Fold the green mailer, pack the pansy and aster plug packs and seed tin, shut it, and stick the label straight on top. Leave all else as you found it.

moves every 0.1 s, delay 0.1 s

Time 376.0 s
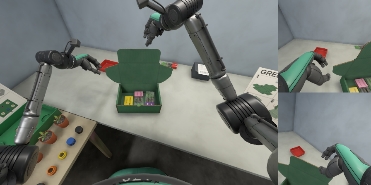C550 R505554371469592525500474597028t515525624i524568625m506568625r490540566l478539560e571570292 L444590368556582512521500402028t515475624i523432625m506431625r490460566l478461560e411587262 E497546

R499515495
R499520495
R500521497
R500521498
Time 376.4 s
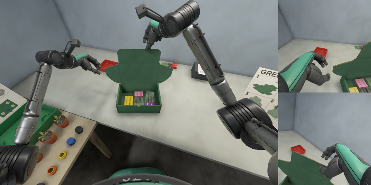C550 R504561369469592525500474596028t515525624i524568625m506568625r490540566l478539560e572574288 L444590368556582512521500402028t515475624i523432625m506431625r490460566l478461560e411587262 E497546

R500520499
R500513500
hold
hold
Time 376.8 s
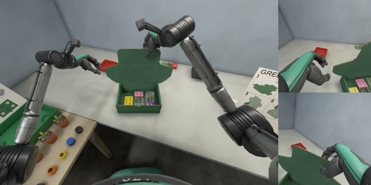C550 R504567369469592525500474597028t515525624i524568625m506568625r490540566l478539560e573577286 L444590368556582512521500402028t515475624i523432625m506431625r490460566l478461560e411587262 E497546

hold
hold
hold
R500498499
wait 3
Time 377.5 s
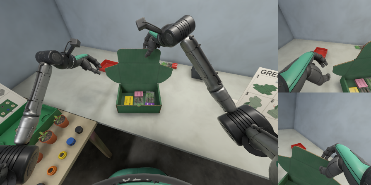C550 R504567369469592525500474596028t515525624i524568625m506568625r490540566l478539560e573576286 L444590368556582512521500402028t515475624i523432625m506431625r490460566l478461560e411587262 E497546

Rt500503500i500497500m500497500
Rt500505500i500495500m500495500
Rt500505500i500495500
Rt500505500i500495500m500495500
Rt500504500i500495500m500495500
Rt500504500i500494500m500495500
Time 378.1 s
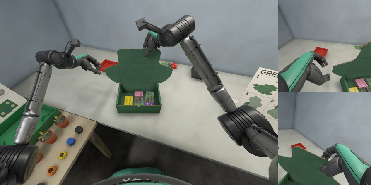C550 R504567369469592525500474596016t515531624i524562626m506562625r490540566l478539560e573576286 L444590368556582512521500402028t515475624i523432625m506431625r490460566l478461560e411587262 E497546

Rt500504500i500494500m500495500
Rt500504500i500494500m500495500
Rt500504500i500494500m500495500
Rt500504500i500494499m500495500
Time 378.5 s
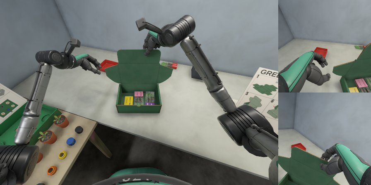C550 R504567369469592525500474597005t515536624i524555626m506556625r490540566l478539560e573576286 L444590368556582512521500402028t515475624i523432625m506431625r490460566l478461560e411587262 E497546

Rt500505500i500497499m500495500
Rt500503499i499496499m500499499
Rt501510496i498494498m500497497r500500498l501500498
Rt502516494i497490497m500494496r500500497l501500497
Rt502517493i497490496r500500497
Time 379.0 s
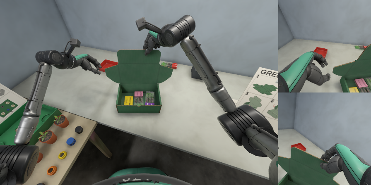C550 R504567369469592525500474597000t515538624i524553626m506552625r490540565l479539559e573576286 L444590368556582512521500402028t515475624i523432625m506431625r490460566l478461560e411587262 E497546

R500500500501500500500i497489496m499493497r500500497l501500497
R500500498510500500500r500500497
R500501496520500500500r500500497l501500498e516513479
R500502491526500500500r500500497l500500498
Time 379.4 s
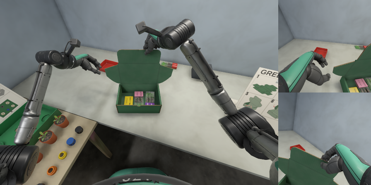C550 R504567369469588537500461592000t515539624i524553626m506551625r490540561l479539555e576579282 L444590368556582512521500402028t515475624i523432625m506431625r490460566l478461560e411587261 E497546

R500504488527500499500
R499506485527500500500t501517494r500501497l500500498
R499508482527500500500
R499512480527500500500
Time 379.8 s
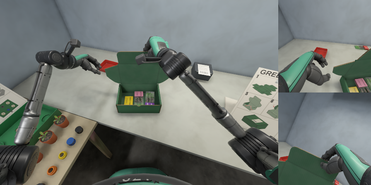C550 R505568365469568567500430572000t516539624i524555627m506552625r490541558l479539553e581588267 L444590368556582512521500402028t515475624i523432625m506431625r490460566l478461560e411587262 E497546

R499516479526500500500t500516494m500494497r500501498l500501499
R498519482522499500500
R499521487518500499500
R499519492516500500500t500513495i497485494r499502499l500501499e457523450
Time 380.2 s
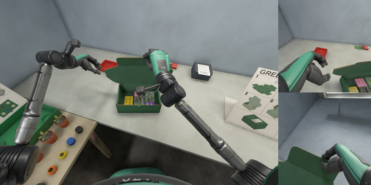C550 R505571358469543585500411546000t516541623i524556627m506553625r490541556l479540552e576598247 L443590369556582512521501402028t515475624i523432625m506431625r490460566l478461560e411587262 E497546

R499523495512501499500i496483493m499492495e452518453
R499525496509501499500i497486494l500501499e477508474
R499524498508500499500
R500520499509499500500
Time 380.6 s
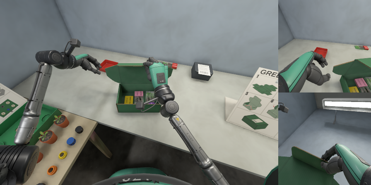C550 R505579355470530590500405532000t515540623i524552626m506553625r490543556l478541551e568601236 L444590368556582512521500402028t515475624i523432625m506431625r490460566l478461560e411587262 E497546

R501519500510500500500t501514495i497490496m500492497
R501525503512500500500
R501531506514500500500
R501525506511500500500
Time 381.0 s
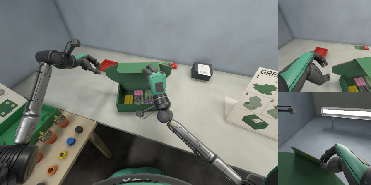C550 R504587355470514594500401515000t515538624i524551626m507553625r490543556l478541551e578597246 L444590368556582512521500402028t515475624i523432625m506431625r490460566l478461560e411587262 E497546

R501513504t501517494
hold
hold
Rt501515494i498492497m499492496
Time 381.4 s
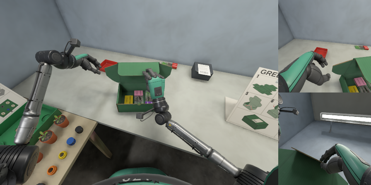C550 R504589356470509595500400509000t515538624i524551626m507554626r490543556l478541551e578597249 L444590368556582512521500402028t515475624i523432625m506431625r490460566l478461560e411587262 E497546

Rt500506498i499497499m499497499
Rt500499500i499500500m500501500
Rt500499500i499501500
Rt500498500i500501500m500501500
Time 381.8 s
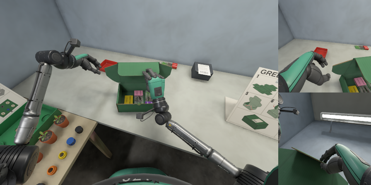C550 R504589355469510595500400510004t515536625i524554626m507556626r490543556l478541551e578597248 L444590368556582512521500402028t515475624i523432625m506431625r490460566l478461560e411587262 E497546

Rt500498500i500501499m500502500
Rt500496500i500506500m500504500
Rt500491500i500510498m500510499r500499502l500499501
Rt500490500i500515499m499513499r500498506l501498505
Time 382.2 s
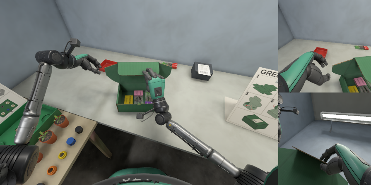C550 R504590356470510595500401510015t515532625i525561626m507562626r490543556l478541551e578597248 L444590368556582512521500402028t515475624i523432625m506431625r490460566l478461560e411587262 E497546

Rt500493500i499513498m499511499r500499504l501499504
Ri498509498m499507499r500499506l501499506
Ri498504499m499502499r500499505
Ri498500500m499499500l500499504
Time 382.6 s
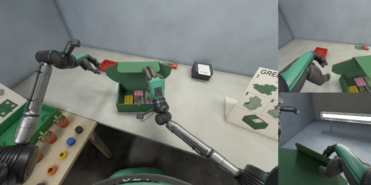C550 R504590356470510595500401511035t515525625i523575624m506575625r490541563l479539558e578597248 L444590368556582512521500402028t515475624i523432625m506431625r490460566l478461560e411587262 E497546

Ri499498501m500496500r500500502l500500502
Ri500496501m500495500r500500501
Ri500495501m500494500
Ri500495500m500493499
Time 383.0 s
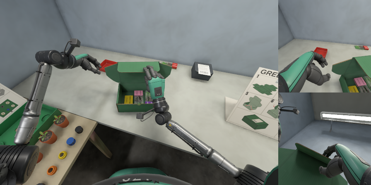C550 R504590356470510595500401510033t514525625i523573625m506573625r490541566l478539559e578597248 L444590368556582512521500402028t515475624i523432625m506431625r490460566l478461560e411587262 E497546

Ri500495500m500493499
hold
Ri501497500m500495500
hold
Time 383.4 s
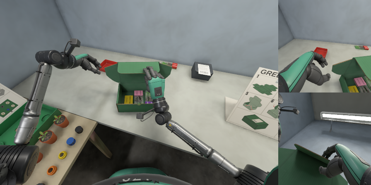C550 R504590356470510595500401510029t514525625i523568625m506569625r490541566l478539559e578597248 L444590368556582512521500402028t515475624i523432625m506431625r490460566l478461560e411587262 E497546

Ri501498500
hold
Rm500497499
R501500499
R506495484498500500500
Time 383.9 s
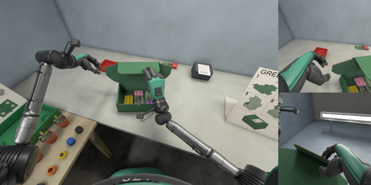C550 R504590356470510595500401510028t515525625i524567625m506568625r490541566l478539559e578597248 L444590368556582512521500402028t515475624i523432625m506431625r490460566l478461560e411587262 E497546

R513488467494499500500i500501500
R522485469486499499500
R527487484479499498500
R524491496479499498500m500499499e489504458
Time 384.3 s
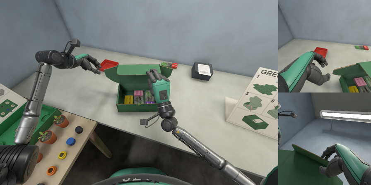C550 R511586346469523592499403524028t515525625i524568625m506567625r490541566l478539559e585595233 L444590368556582512521500402028t515475624i523432625m506431625r490460566l478461560e411587262 E497546

R518493500485499499500e479507467
R514495501489500499500e491502485
R512494502490500499500e519491506
R514495502487499499500m501500500e545478523
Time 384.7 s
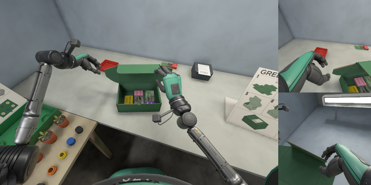C550 R519584346469544585497411545028t515525625i524568625m506567625r490541566l478539559e584595226 L444590368556582512521500402028t515475624i523432625m506431625r490460566l478461560e411587262 E497546

R520496503482499499500e562461536
R525497504477499498500m500501501
R528495505473499498500m499502501
R529495505471499498500
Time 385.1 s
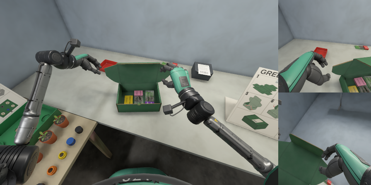C550 R528583347469564570494425566028t515525625i524568625m507567625r490541566l478539559e608576240 L444590368556582512521500402028t515475624i523432625m506431625r490460566l478461560e411587262 E497546

R530496506471500498500
R531498509472501500500
R529501516473503504500
R526506523475505509500
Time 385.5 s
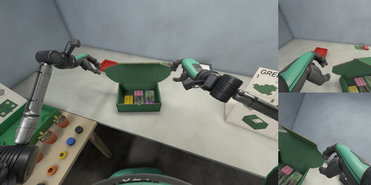C550 R540583349470586540494456590028t515525625i524568625m506569625r490541566l478539559e619554250 L444590368556582512521500402028t515475624i523432625m506431625r490460566l478461560e411587262 E497546

R519511531478508514500
R515516536481510518500
R512519538483511520500
R511520536484511519500
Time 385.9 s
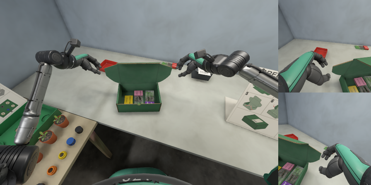C550 R547588361455587518511486598028t515525625i524568625m506569625r490541566l478539559e613560259 L444590368556582512521500402028t515475624i523432625m506431625r490460566l478461560e411587262 E497546

R507513524490508512500
R503505510
hold
R500499499500501500500
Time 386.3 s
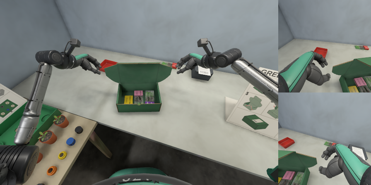C550 R549593369444582512520500598028t515525625i524568625m506569625r490541566l478539560e610563263 L444590368556582512521500402028t515475624i523432625m506431625r490460566l478461560e411587261 E497546

hold
hold
R489500501 L511499501500499500500
R478500502501500500500 L521498501501499500500
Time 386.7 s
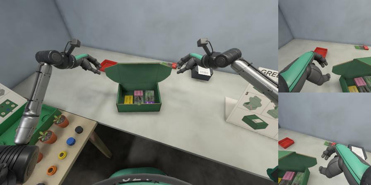C550 R549592369444582512521500598028t515525625i524568625m506569625r490541566l478539559e609564264 L444590368556582512521500402028t515475624i523432625m506431625r490460566l478461560e412587262 E497546

R472499502 L527497501501499500500
R473499502501499500500 L527498501501499500500
R473499503 L527498501501499500500
R474500503501500500500 L525498501501499500500
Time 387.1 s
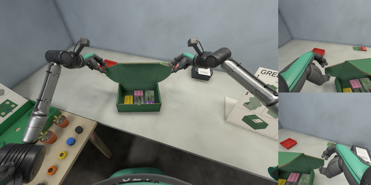C550 R538592370444582512520499598028t515525625i524568625m506569625r490541566l478539560e604568268 L454589369556582514522501403028t515475624i523432625m506431625r490460566l478461560e417588263 E497546

R483499502 L516498500
R494499500501500500500 L506499500
hold
hold
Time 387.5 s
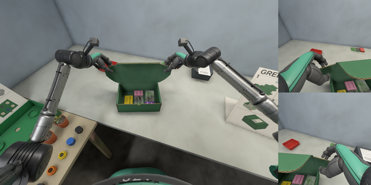C550 R532592371444582513520498598028t515525625i524568625m506569625r490541566l478539559e601569270 L460589369556582515523502403028t515475624i523432625m506431625r490460566l478461560e419589264 E497546

hold
hold
Rt500506500i500495500m500495500 Lt500494500i500504500m500504500
hold
Rt500506500i500495500m500495500 Lt500494500i500504500m500504500
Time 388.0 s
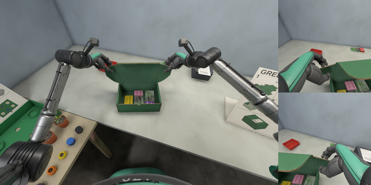C550 R532592371444582513520498598021t515529625i524564625m506565625r490541566l478539559e601569270 L460589369556582515523502403021t515470625i523435625m506434625r490460566l478461560e419589264 E497546

Rt500505500i500495500m500495500 Lt500495500i500504500m500504500
Rt500505500i500495500m500495500 Lt500496500i500504500m500504500
Rt500505500i500495500m500495500 Lt500495500i500504500m500505500
Rt500505500i500495500m500494500 Lt500495500i500505500m500505500
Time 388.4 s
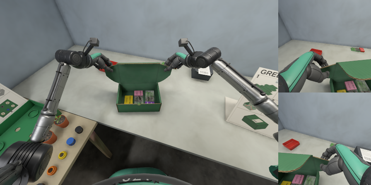C550 R532592371444582513520498598009t515535625i524559625m506560626r490541566l478539559e601569270 L460589369556582515523502403010t515465625i523440625m506439625r490460566l478461560e419589264 E497546

Rt500505500i500495500m500500499 Lt500495500i500505500m500505500
Rt500505500i500494500 Lt500495500i500505500m500505500
Rt500505500i500495500 Lt500495500i500505500m500505500
Rt501512496i498494498m500492498r500500499l501500499 Lt500499500i500505500m500499500
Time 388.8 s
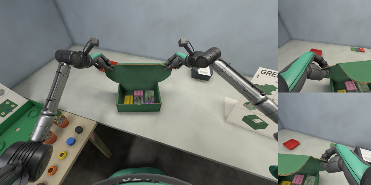C550 R532592371444582513520498598002t515540625i525554626m506559625r490541566l478539559e601569270 L460589369556582515523502403001t515461625i524446626m507444626r490460566l478461560e419589264 E497546

Rt503523489i496489494m499486495r500500497l501500497 Lt500492497i499502499m499504498r500500499
Rt505532482i495484491m499483492 Lt502479491i498507496m499510495r500500497l501499498
Rt505531483r500500497l501500497 Lt504468484i497513493m499516492
Ri499483492r500500497l501501497 Lt504467483i497515493m499517491r500500497l501500497
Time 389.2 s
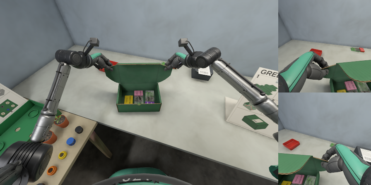C550 R532592371444582513520498598000t514542624i518553625m507555624r490540562l479539556e601569270 L460589369556582515523502403000t515458624i524446625m507444625r490460564l479460558e419589264 E497546

Rm498486493 Lr500500497l501500497
R501500498500504501500r500500497l500500498 L500500498501496499500r500500497
R501501496500510503500i502483492l500500498 L500500495501489497500r500500497l500500498
R500501492501515505500r500501497l500500498 L500501491502483495500t505468483r500500497l500500498
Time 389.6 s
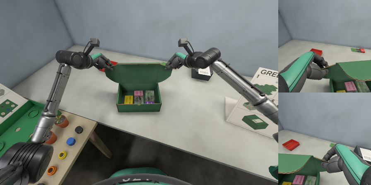C550 R532592371443581517526498597000t513542624i520553625m504555624r490540559l479540553e601570269 L460589369556580519529503404000t514458624i524447625m503445625r490460561l479460555e420590262 E497546

R499501489502517507500i500484493l500501498e500511486 L502501488502481494500
R497502487503518508500i494489495m501485493e498513485 L504502487503481493500r500499498l500499498
R495502487504518508500 L505502487504482492500e511513477
R492503487505517509500m499484491r500501499l500501499 L508502487505483491500e508511477
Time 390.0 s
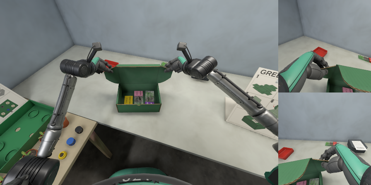C550 R532592367442574535549498587000t512543623i524551625m510556626r490541557l478541552e601576263 L461589365556574538554503416000t512458624i524448624m503444625r490459558l479460553e425596253 E497546

R489503487506516509500t508529485i496487494m495482490 L511503488506483491500t508468483m502518490r500499498l500499498e505509479
R485503487505517508500 L516503489506483492500e507507483
R482504488504518506500t513527486i497486493r499501499 L520502490505483494500e511505490
R477503491502517505500 L525501492503484496500i495517492m500517491r499498499l500499500e516503499
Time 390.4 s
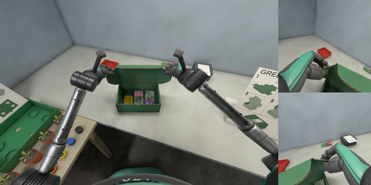C550 R529593363447565554570497571000t510544622i525553625m505557625r490542556l478541551e593585258 L464590361550565557573503432000t515457624i525444626m505446624r490459556l478459551e427599246 E497546

R474502495501515503500 L528500495501485498500t505469484i494521490m500513493e517501508
R475501497500510502500t508528485m500483491 L526500498501490499500i495521491e513499511
R481501499500504501500 L519500500500497499500t501468483i495520492m499513493
L513500500
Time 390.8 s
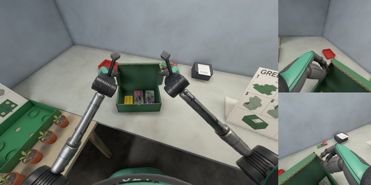C550 R524592361456563564582499557000t517542623i530559627m502552623r489543556l478541551e582591260 L469589360539564567585503447000t521457624i519442626m507445624r490457556l478458551e432599249 E497546

hold
Rm504488494
hold
R487503497501496500500 L513501498502504498500e496500499
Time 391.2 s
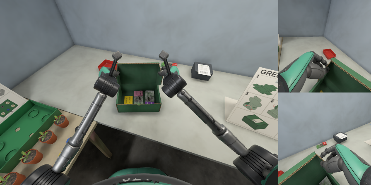C550 R524593361457563564583498556000t518542623i531560627m503552624r489543556l478541551e582591260 L469590360539564566585503448000t522454623i523439627m502447624r490457556l478458551e432599249 E497546

R484505493504496500500 L517504493504504498500e493501494
R482509487506495501500 L518507488506505498500e492503486
R483512483507494501500 L517511484508506498500e492504478
R484515481507494501500 L515514482508506498500e491504474
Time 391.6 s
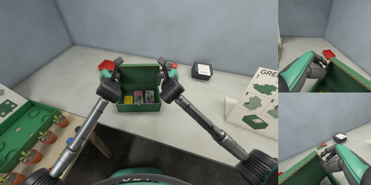C550 R523594358458557570583494555000t519543623i531562627m503554625r489543556l478541551e583593255 L470591356537558572586508449000t523454623i523436628m501446625r490457556l478458551e429600244 E497546

R486517482507494500500 L515516482507506498500e490503474
R487519483506494500500 L514518483507506498500
R488521484505494500500 L513520484507507498500
R489523486505494500500 L511521486506507499500
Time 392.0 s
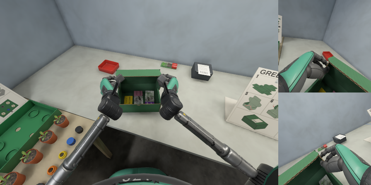C550 R523599351458548577583487553000t519543623i532563627m503554625r489543556l478541551e585594247 L470596350537549579586514451000t523453623i524434628m501445625r490457556l478458551e426601233 E497546

R490524489505494499500 L510523489506506499500
R491526491505494499500 L508524490506506499500
R493527492505495499500 L507526491505506499500
R494526493505495499500e505499492 L506525493505506499500e490497488
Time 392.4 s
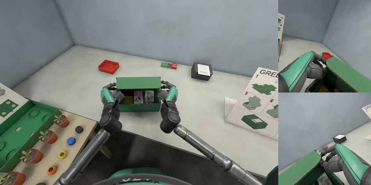C550 R523606347457539582583481553001t520543623i532564628m503554625r489543556l478541551e587594240 L470603345538540584585520452000t523453623i525434628m501445625r490457556l478458551e424601225 E497546

R496526493504495499500 L505525493505505499500e491497491
R497527494504495499500 L504526494505505500500
R498527496505496499500 L504526496505505500500
R497523498504496499500 L503523498504504500500
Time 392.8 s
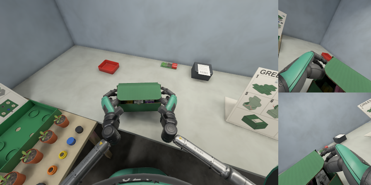C550 R524614344456530585582476551001t521543623i533563627m503553625r489543556l478541551e587594237 L470610342539531587584526453000t522454623i526435628m501445625r490457556l478458551e422600221 E497546

L504515500
hold
hold
R497502500498497498500t499523489i490480494m502489494 L503503501498503500500t499478489i496520494m504512494
R498500500499498499500t499508497i496494499m501497498 L501501501499502500500t499492497i499507498m501504498
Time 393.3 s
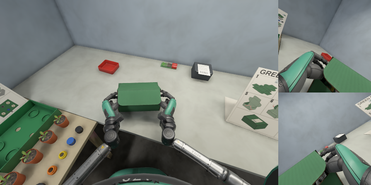C550 R523616344456527585582474551001t521543623i533563627m503553625r489543556l478541551e586595236 L470613342539528588584527454000t522455623i526436628m501445625r490457556l478458551e422600221 E497546

R498498500499499500500t500499500i500501500m499500500 L500498500500501500500t499500500i500499500m499500500
R499496500500500500500t499499500i501502500m499501500 L500497499500500500500t498501500i499498500m498499500
Rt499498499i501502499m499502500 L500497499t499501499i499498500m499497500
R500498500i501503499m499503500 Lt499502500i499498500m499497500
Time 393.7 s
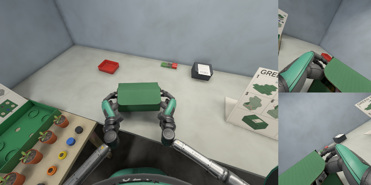C550 R523615343456527586583474550004t521540624i532565628m503554625r489543556l478541551e586595235 L469612341538528588585527455003t522457624i526433628m502445625r490457556l478458551e422600219 E497546

R500498500t498494500i499505499m499506500r500499501l500499501 L499499500t497508500i499498499m500493500r500502502l500501502
Rt497488501i496506499m501512501r500499502 L499499500t495516501i499496498m501488501r500501504l500501503
R500499500t496483501i495507499m502516500r500498506l500499504 Lt495519501i499493498m503484501r501503505l501502505
R500498499t496481501i495510499m502518500r500499504 L500498499t496520500i499489498m502482500r500501506l501501503
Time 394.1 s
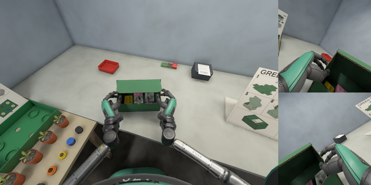C550 R523615343456527586582474551021t519532624i530571626m503564625r490542557l478541552e587594235 L469611341539528588584527454021t518468624i525430626m502434626r490459559l478459553e422600219 E497546

R500497490498498499500t497481500i497512499m502518500l501499506 L501496490499502501500t498519500i499486499m503482499r500500504l501502504
R501495480497496497500t498481500i497515500m502518500r500500502 L501495481497504502500t499518500i500484500m503482500r500499503
R502494475495494495500t499485500i498512500m501513500l501499504 L500494476495506504500t499514500m502488500r500500502l501501503
R503493478494493493500r500500502e525484493 L498492478494507505500i500494500m501496500r500500502l500500502
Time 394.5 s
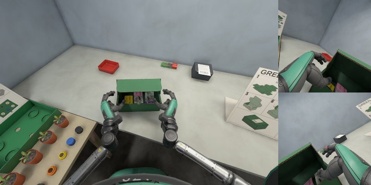C550 R524613337454531583580473554064t515508624i525587626m506587625r490541562l478539558e592591231 L470610336541532585582527450065t515492625i524412626m506411626r490459564l479461558e418598214 E497546

R507491489492491490500i499503500r500500502e529479501 L493489489491509509500
R510489499490489487500m501501500r500500502e532474509 L487487500488512513500r500500501e461484511
R512487504488488486500r500500502e533469514 L485485506486514516500e453478523
R512487504488487485500r500500502e532466518 L484485506485515516500e451473530
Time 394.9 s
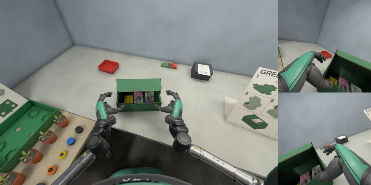C550 R527610334449548572567470568075t515502624i524592626m506591625r490540564l479539559e604581234 L466606332547549573570530435073t515497624i524409625m506409625r490459566l478461560e403592217 E497546

R511487504488487485500e530463520 L484484505485515516500e454468533
R512487504488487485500 L484485505485514516500e458464534
R513486506488487485500 L483483506486514516500
R514486508488487485500 L481481506487514516500
